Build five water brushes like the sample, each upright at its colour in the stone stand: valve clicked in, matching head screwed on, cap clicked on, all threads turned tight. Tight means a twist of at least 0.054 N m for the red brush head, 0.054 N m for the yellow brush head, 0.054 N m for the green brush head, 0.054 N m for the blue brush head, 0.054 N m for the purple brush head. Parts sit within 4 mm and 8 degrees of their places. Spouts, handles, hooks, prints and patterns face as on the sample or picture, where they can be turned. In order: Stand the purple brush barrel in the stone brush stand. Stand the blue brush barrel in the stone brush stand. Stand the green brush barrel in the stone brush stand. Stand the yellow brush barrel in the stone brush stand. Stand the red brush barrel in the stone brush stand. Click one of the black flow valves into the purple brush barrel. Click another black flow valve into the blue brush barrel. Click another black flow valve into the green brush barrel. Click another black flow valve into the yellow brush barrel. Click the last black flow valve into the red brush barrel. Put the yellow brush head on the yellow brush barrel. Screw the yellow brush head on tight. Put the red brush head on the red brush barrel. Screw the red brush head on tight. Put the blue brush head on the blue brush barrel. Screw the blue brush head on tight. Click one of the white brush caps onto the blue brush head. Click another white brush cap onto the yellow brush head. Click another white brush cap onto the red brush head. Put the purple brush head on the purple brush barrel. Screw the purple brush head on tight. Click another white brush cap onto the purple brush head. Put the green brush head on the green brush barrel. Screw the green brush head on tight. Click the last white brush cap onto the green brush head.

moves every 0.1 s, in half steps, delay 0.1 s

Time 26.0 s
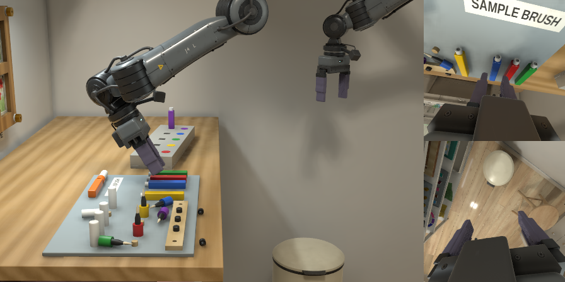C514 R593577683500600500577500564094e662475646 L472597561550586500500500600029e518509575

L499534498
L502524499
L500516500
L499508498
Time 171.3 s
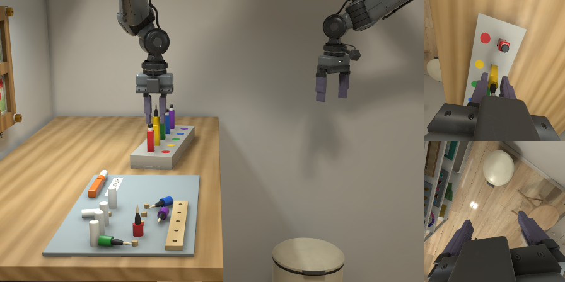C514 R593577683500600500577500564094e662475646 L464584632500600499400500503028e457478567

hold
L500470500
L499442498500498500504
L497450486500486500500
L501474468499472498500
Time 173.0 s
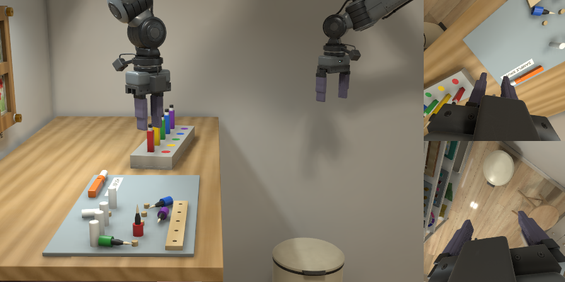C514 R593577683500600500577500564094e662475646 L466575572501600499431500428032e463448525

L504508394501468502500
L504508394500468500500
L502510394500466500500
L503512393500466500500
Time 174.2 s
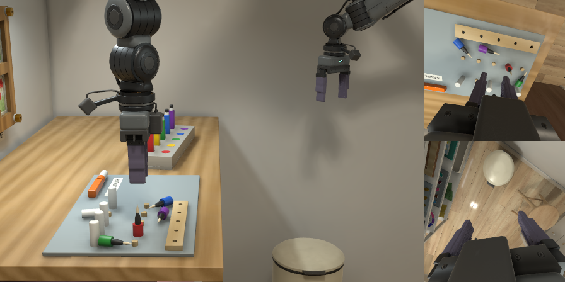C514 R593577683500600500577500564094e662475646 L468584506501600500501500400032e468439516

L502524456500470500500
L500520478498478501500
L498512492500488500500
L500504496500496500500
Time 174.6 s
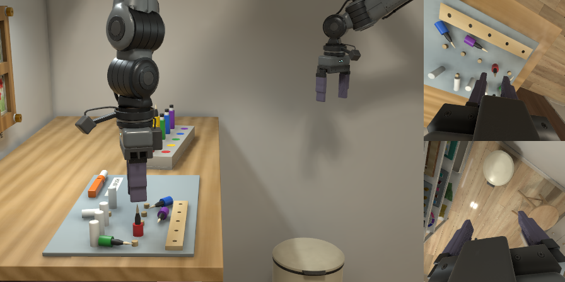C514 R593577683500600500577500564094e662475646 L469589496500600500525500403032e471446516

hold
hold
L501528502
L499554503
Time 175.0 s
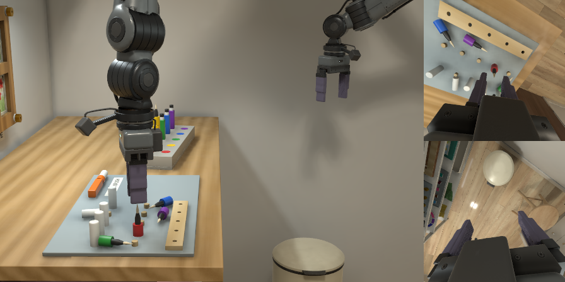C514 R593577683500600500577500564094e662475646 L468590495500600500525500403032e471446516

L503562505
L500552500498500501500
L499538498
L500526500
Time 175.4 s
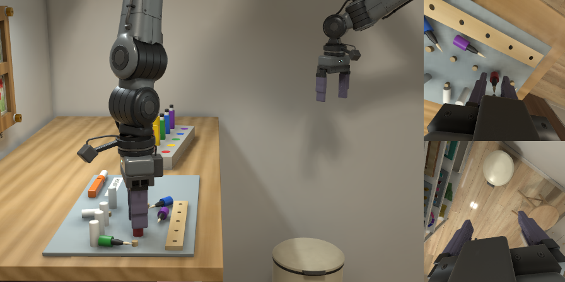C514 R593577683500600500577500564094e662475646 L469602495500600500526500403032e476459518

L500516500
L498510501
hold
L500502500
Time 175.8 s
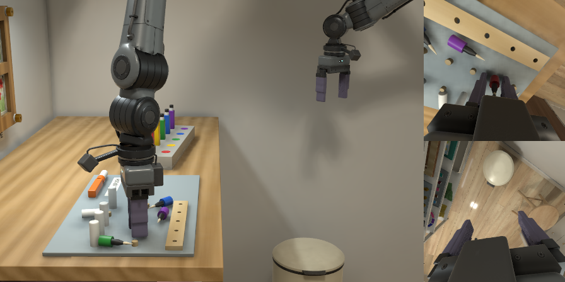C514 R593577683500600500577500564094e662475646 L468605495500600500525500403032e478464520

L502500499500500500480
hold
L500500500
hold
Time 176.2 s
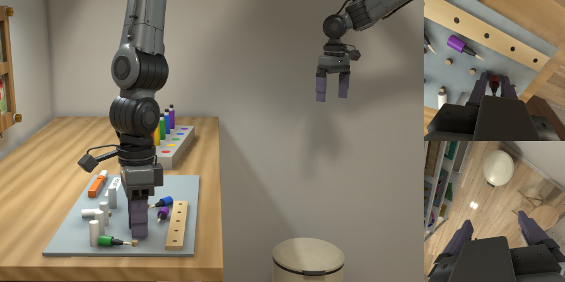C514 R593577683500600500577500564094e662475646 L469606495500600500525500403032e478464520

hold
hold
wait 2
L500482500
L500462504500498500500
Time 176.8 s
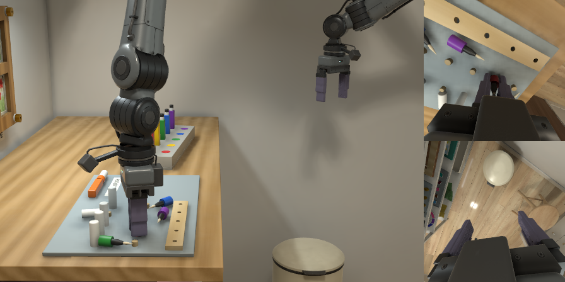C514 R593577683500600500577500564094e662475646 L468606495500600500525500403019e478464520

L497452517500486500500
L498452535500474500500
L498454562502468499500
L495458583502466499500
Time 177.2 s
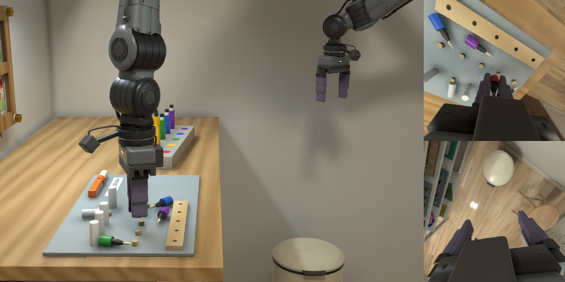C514 R593577683500600500577500564094e662475646 L468596499499600499535500406019e473452517

L493464596500466500500
L493468600499466498500
L496470601499468498500
L494474602500470500500
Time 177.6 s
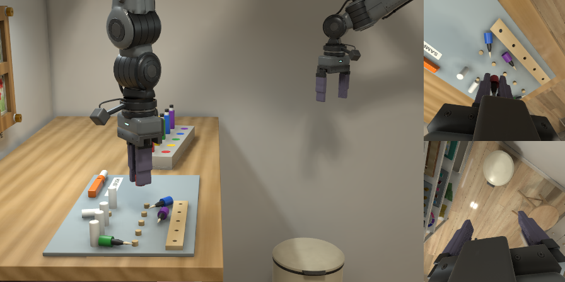C514 R593577683500600500577500564094e662475646 L467588519500600499558499419019e468442517

L494476602502472499500
L495478604502472499500
L495480604500470500500
L495482604500470500500
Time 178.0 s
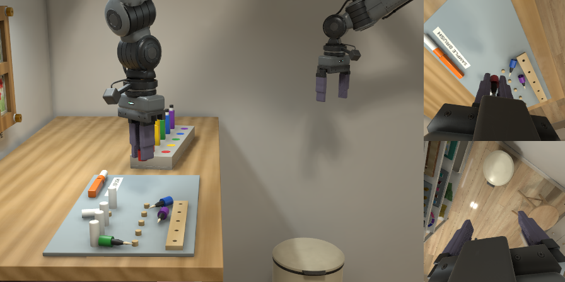C514 R593577683500600500577500564094e662475646 L466582542500600500575500434019e466440518

L495482604500472500500
L495482604500472500500
L495484604500472500500
L495486604500470500500
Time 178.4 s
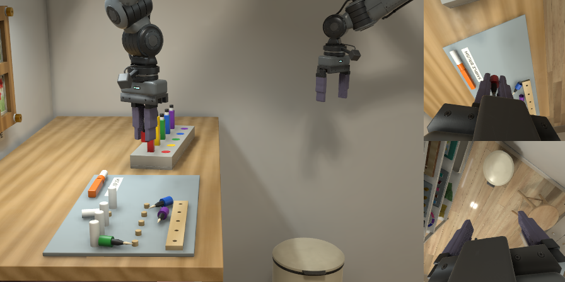C514 R593577683500600500577500564094e662475646 L465578565500600500588500452019e465445521

L493486605500470500500e490554537
L493488605500470500500e488558547
L493490605500468500500e489562553
L495492604500466500500
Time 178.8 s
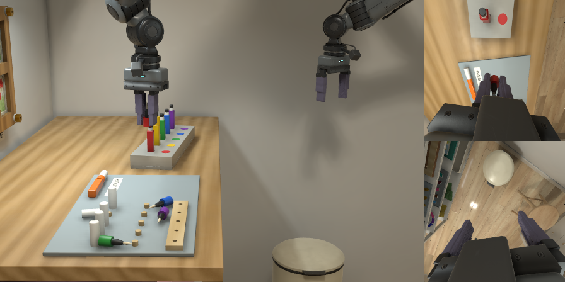C514 R593577683500600500577500564094e662475646 L463574588500600500596500473019e463457529

L496496598500464500500
L495500590500464500500
L496508567500468500500
L499512541500466500500
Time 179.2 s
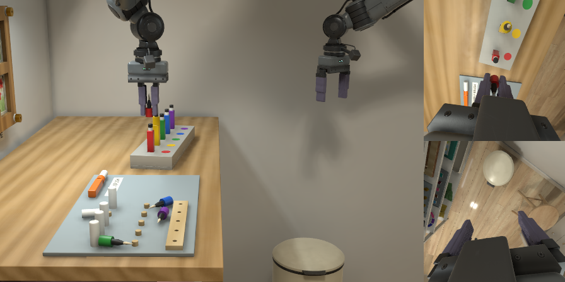C514 R593577683500600500577500564094e662475646 L462574610500600500600500500019e462471542

L500508518500438500500
L500502504500408500500
L500500500500394500500
L500500500500392500500
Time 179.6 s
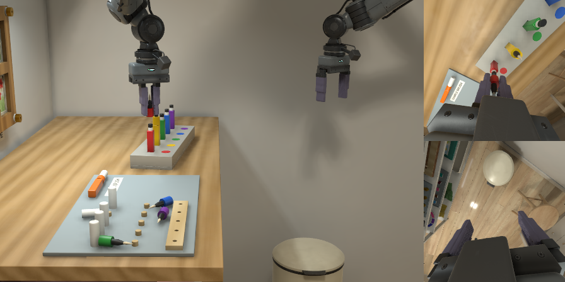C514 R593577683500600500577500564094e662475646 L462575616500600500593500536019e464476546

L500500500500392500500
L500500500500392500500e516514496
L500500500500392500500
L500500500500398500500
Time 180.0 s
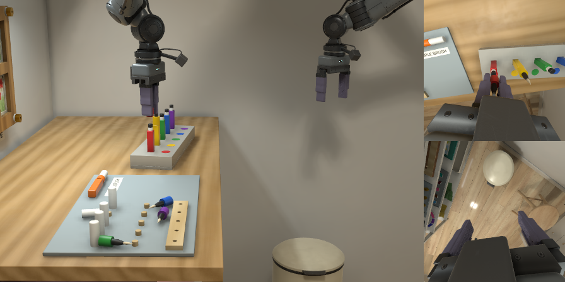C514 R593577683500600500577500564094e662475646 L462575616500600500527500596019e468480545

L502502499500422500500
L500500500500446500500
L499498503500460500500e531524500
L500500504500462500500e574556505
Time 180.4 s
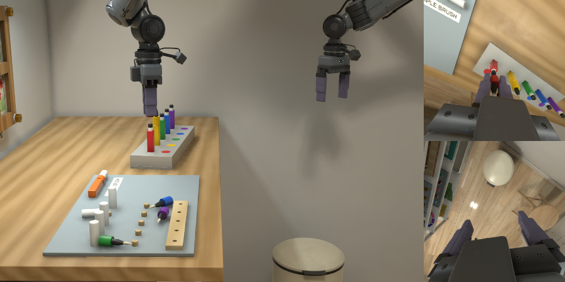C514 R593577683500600500577500564094e662475646 L462575616500600500471500596019e472483545

L503502501500462500500e609574516
L502502499498458501500e628580535
L497500499499452503500e637576560
L499502498499446503500e629560571
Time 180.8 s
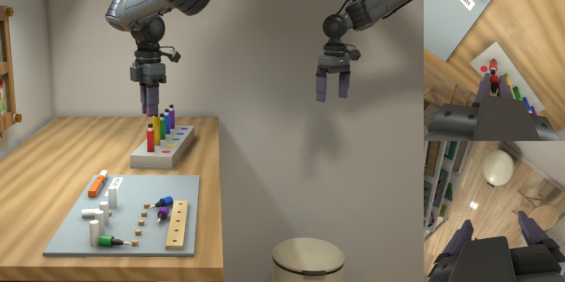C514 R593577683500600500577500564094e662475646 L462575616501600501440499580019e493497549

L501502497498444501500e612542578
L498500501498430501500e607530587
L499498503498410501500
L501498502498398501500
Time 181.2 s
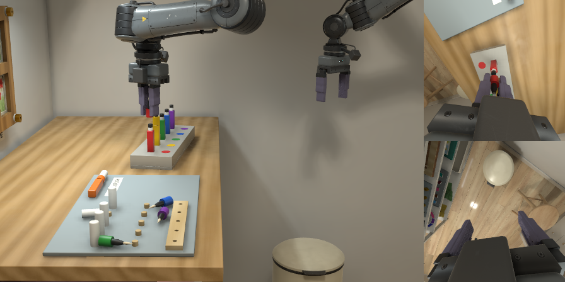C514 R593577683500600500577500564094e662475646 L462575615500600501411500545019e519508566

L496496502499396503500
L496496502499398503500
L497496504500404504500
L496500505500418504500
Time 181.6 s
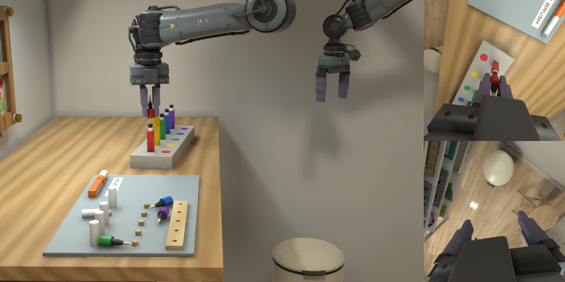C514 R593577683500600500577500564094e662475646 L462576615501600500405501469019e535507572

L496510505501454502500
L496516505501486502500
hold
hold
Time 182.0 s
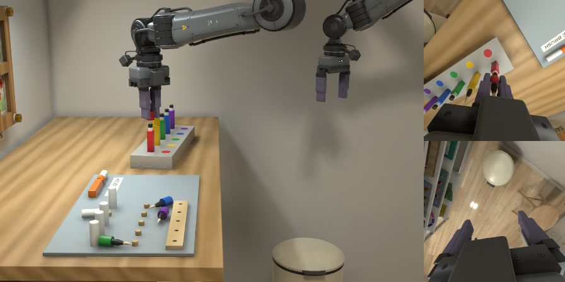C514 R593577683500600500577500564094e662475646 L462577615500600500424500435019e538507570

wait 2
L500500500
L500502500
L499506498499500498500
L499510498
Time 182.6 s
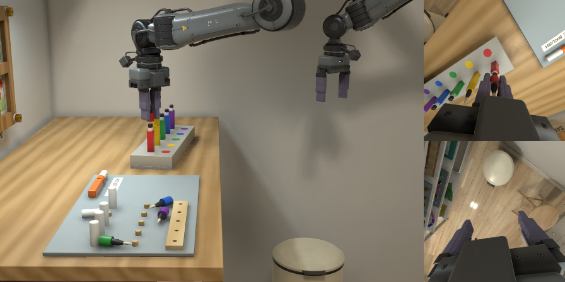C514 R593577683500600500577500564094e662475646 L462578615500600500424500435019e538507570

L500510500
L500510500
L500512500e501500502
L500512500e501500502
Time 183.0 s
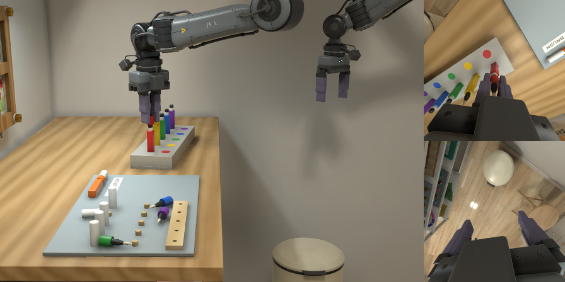C514 R593577683500600500577500564094e662475646 L462580615500600500424500435019e537507570

L501510502
L499510498
L499512498
L500512500
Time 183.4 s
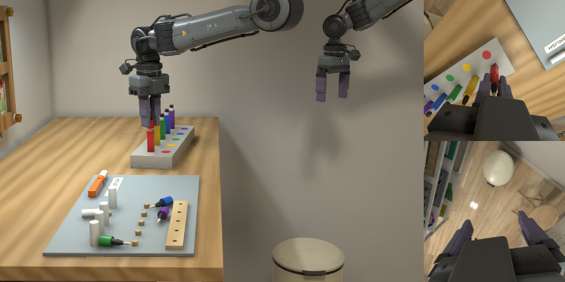C514 R593577683500600500577500564094e662475646 L462583615500600500424500435019e537507570

L502500499
hold
hold
L500500500
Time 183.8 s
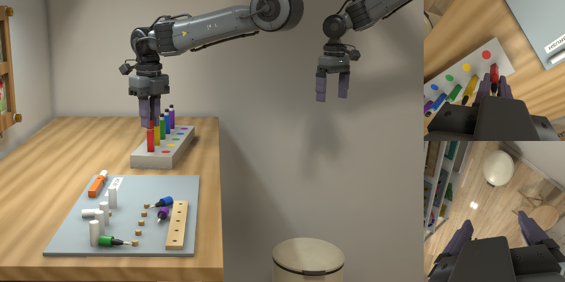C514 R593577683500600500577500564094e662475646 L462583615500600500424500435019e537507570

hold
hold
L503500501500544500500e498500496
L500500500500590500500e497500495
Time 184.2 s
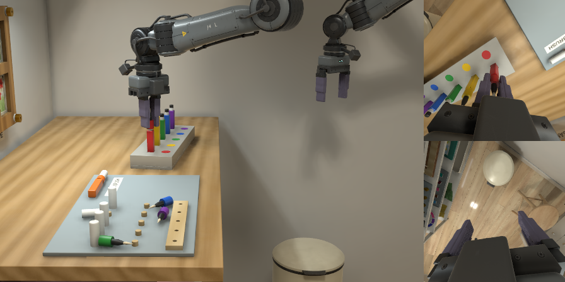C514 R593577683500600500577500564094e662475646 L462583615500600500424500435019e537507570

L500500500499606498500
L500500500499604498500
L499500498500606500500
L499500498500606500500
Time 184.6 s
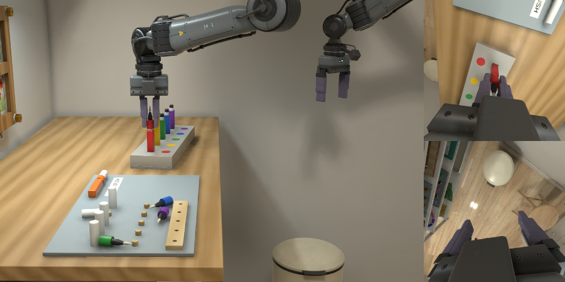C514 R593577683500600500577500564094e662475646 L462583615500600499400500504019e535507568

L499500498500604500500
L499500498500604500500
L500500500500604500500
L498500501500606500500
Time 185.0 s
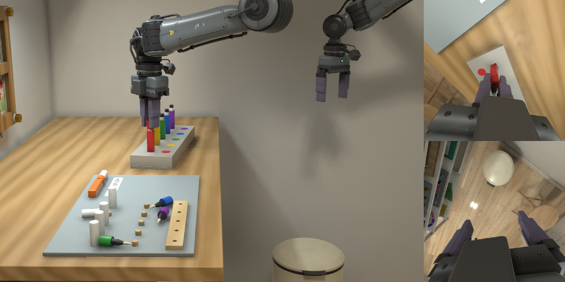C514 R593577683500600500577500564094e662475646 L462583615499600500434500575019e530507564

L497500499500606500500e442494469
L498500501500604500500
L498500501500604500500
L498500501500604500500
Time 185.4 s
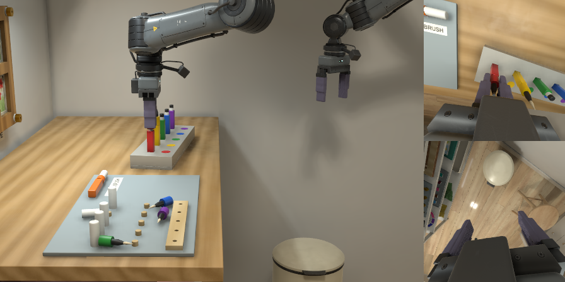C514 R593577683500600500577500564094e662475646 L462583615500600500508500600019e518506558

L498500501500604500500
L498500501502604499500
L498500501502606499500
L499500503500606500500
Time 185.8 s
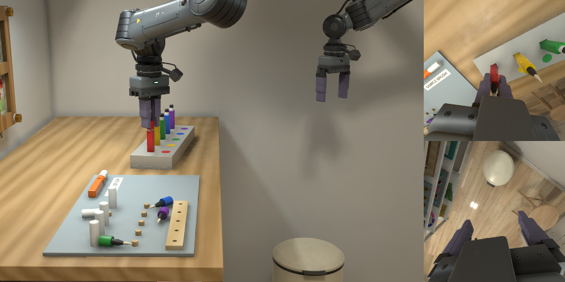C514 R593577683500600500577500564094e662475646 L462583615500600500577500563019e503501551

L499500503500604500500
L498500501502604499500
L500500500502606499500
L501500502503606501500
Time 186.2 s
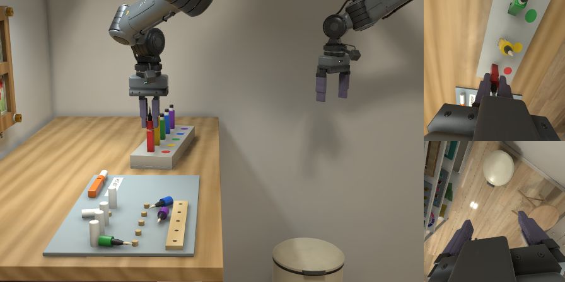C514 R593577683500600500577500564094e662475646 L462583615501600500599499488019e489495547

L501500502502604499500
L500500500500604500500
L500500500502606499500
L500500500502606499500
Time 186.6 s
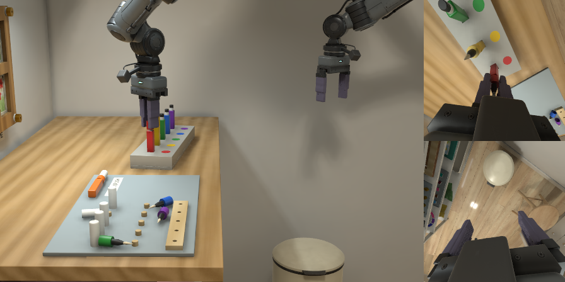C514 R593577683500600500577500564094e662475646 L462583615501600500560500420019e479489546

L500500500500606500500
L501500502500606500500
L500500500500606500500
L500500500500604500500
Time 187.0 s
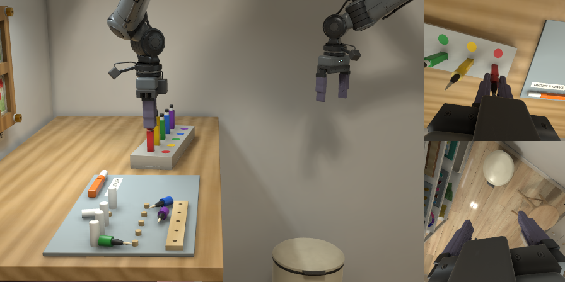C514 R593577683500600500577500564094e662475646 L462583615501600500483500401019e471484547

L500500500500604500500
L500500500500606500500e481486507
L500500500499606498500
L500500500500598500510
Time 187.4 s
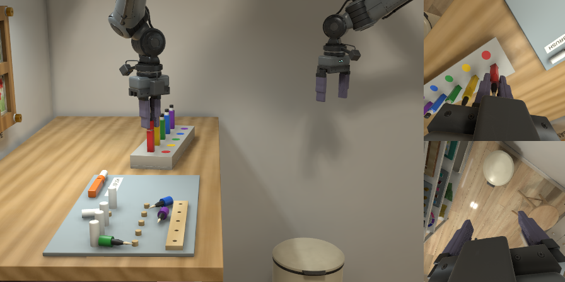C514 R593577683500600500577500564094e662475646 L462583615500600499423500436019e466480548

L499500498500562500500
hold
hold
hold
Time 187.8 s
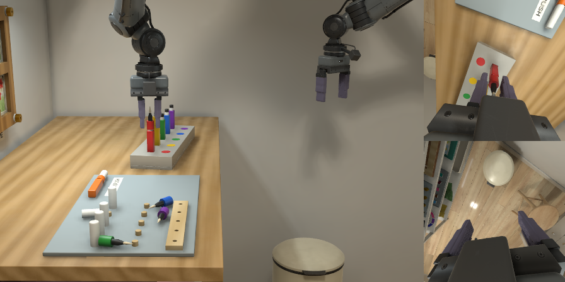C514 R593577683500600500577500564094e662475646 L462583615500600499401500488029e463477549

L500500500500500500500
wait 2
L500500500500454500500
L500500500500408500500
L503502501500394500500
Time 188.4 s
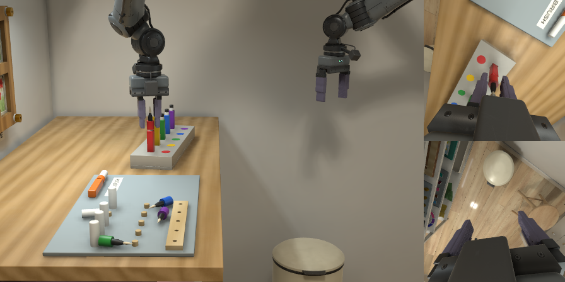C514 R593577683500600500577500564094e662475646 L462583615500600499406500465029e464478549

L501500502500394500500
L500500500500394500500
L500500500500392500500e529524492
L500500500500392500500
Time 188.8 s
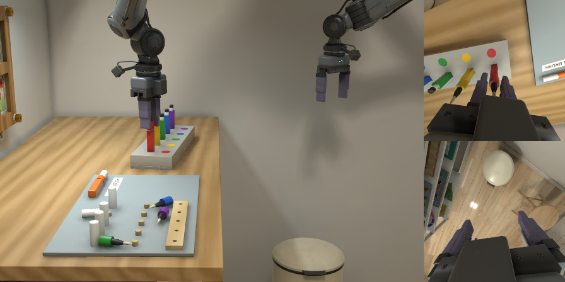C514 R593577683500600500577500564094e662475646 L462583615501600500461500408029e469482547

L500500500500392500500
L498500501498392501500
L501502502498394501500
L503500501500394500500
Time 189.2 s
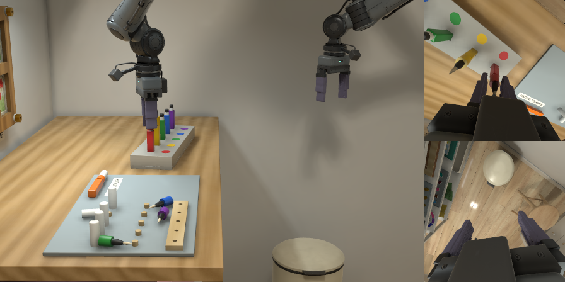C514 R593577683500600500577500564094e662475646 L462583615501600500541500409029e475487546

L502500499500392500500e546526497
L500500500500392500500
L500500500500394500500
L498500501498394501500
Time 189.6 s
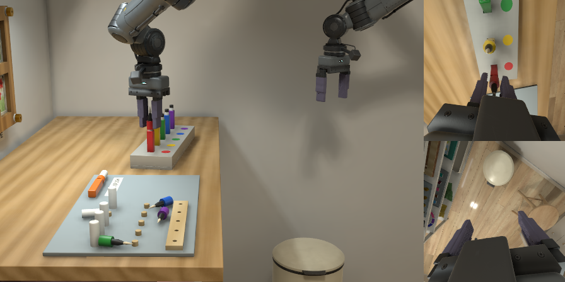C514 R593577683500600500577500564094e662475646 L462583615501600501595500468029e485492546

L500500500498392501500
L501500502500392500500e564530515
L500500500500394500500
L500502500500394500500
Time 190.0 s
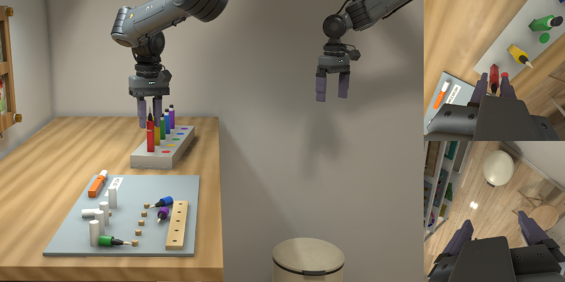C514 R593577683500600500577500564094e662475646 L462583615500600501588499548029e496498548

L500502500498394501500
L500500500498394501500
L501500502501392502500
L500500500501392502500
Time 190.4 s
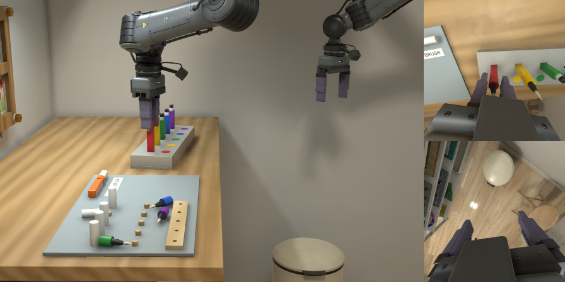C514 R593577683500600500577500564094e662475646 L462583615500600500535500594029e511504555

L499498498498394501500
L500498500498396501500
L499500503498394501500
L500500500500394500500
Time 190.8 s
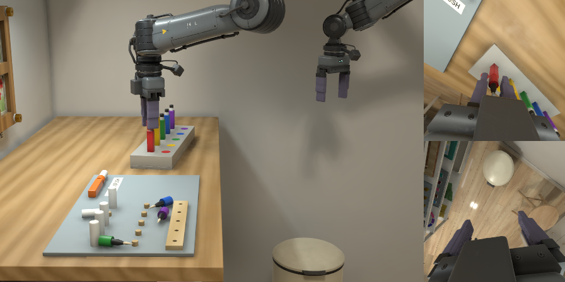C514 R593577683500600500577500564094e662475646 L462583615500600500455500589029e526507563

L498500501501394502500
L500500500499394503500
L500500500498396501484
L500500500498394501500
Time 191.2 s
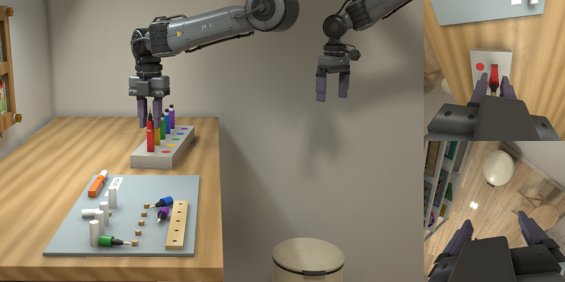C514 R593577683500600500577500564094e662475646 L462584615500600499402500518029e534507568

L498498501499402503500
L500498500499440503500e504500500
L500500500500480500500
hold
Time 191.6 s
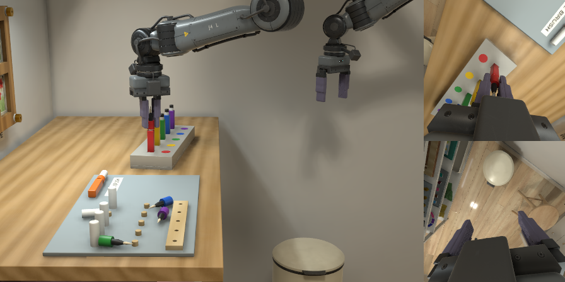C514 R593577683500600500577500564094e662475646 L462583615500600499408500461019e537507570

hold
hold
hold
L500500500500546500500
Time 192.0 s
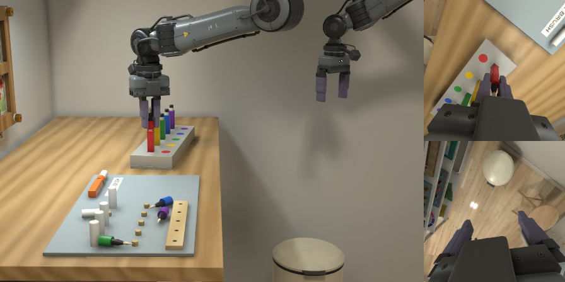C514 R593577683500600500577500564094e662475646 L462583615500600499408500461019e537507571

L500500500500590500500
L499500498500606500500e478500480
L498500501500608500500
L497500499502608499500
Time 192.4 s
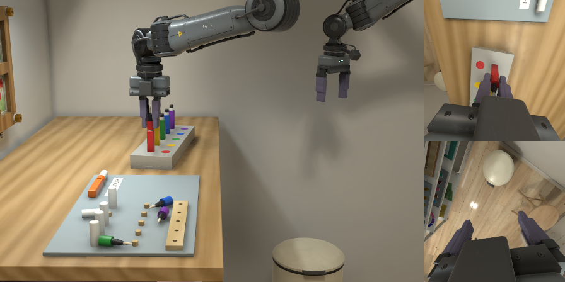C514 R593577683500600500577500564094e662475646 L462583615499600499403500525019e535507567

L498500501502606499500e467500483
L498500501500606500500
L498500501500606500500
L498500501500606500500
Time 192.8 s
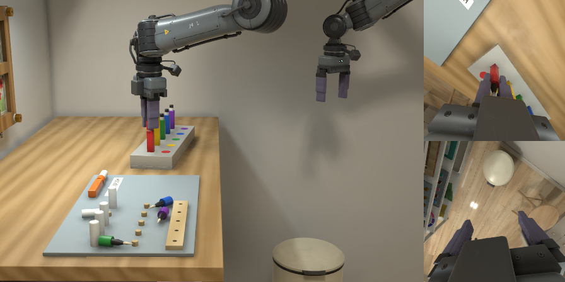C514 R593577683500600500577500564094e662475646 L462584615499600499443500582019e527507563

L498500501502606499500e439492468
L498500501502606499500
L498500501500608500500
L499500503500608500500
